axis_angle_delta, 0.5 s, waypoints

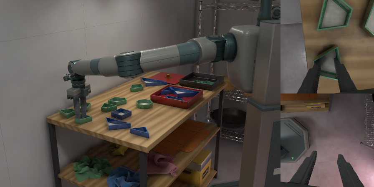R 421 -318 228, 0 0 -100, 55 -84 0, 52. L 221 854 21, -1 0 -100, 76 -65 0, 35. Base. Camera -1235 878 637, 92 -21 -33, -22 -97 -1

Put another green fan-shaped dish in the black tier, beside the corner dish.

right position: 0.0 0.0 0.0
left position: 0.0 0.0 5.1; gripper: 4.2
base: 0.0 0.0 0.0
